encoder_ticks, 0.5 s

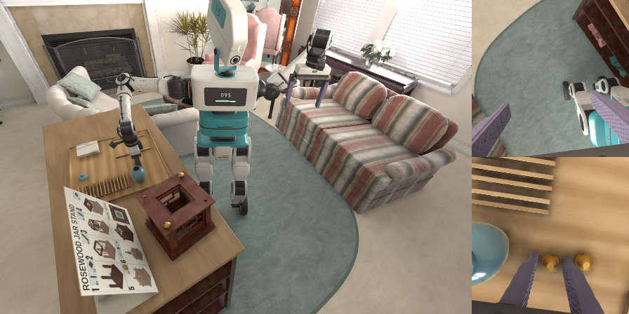R joints 100 116 -126 125 70 -71 79, 210 -479 820, 0 0 -100, -90 -43 0, 40. L joints 8 136 24 104 -36 102 -152, 299 324 1266, 0 0 -100, 0 -100 0, 128. Torso joints 390. Base. Camera 1126 -64 1716, -74 10 -67, 9 99 6
3184,3369,619,3472,2845,1240,2942,40,2137,3600,2322,3234,1643,3212,317,128,390,0,0,2048

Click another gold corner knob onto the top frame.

3182,3370,620,3472,2844,1241,2938,0,2137,3600,2322,3234,1643,3212,317,128,390,0,0,2048
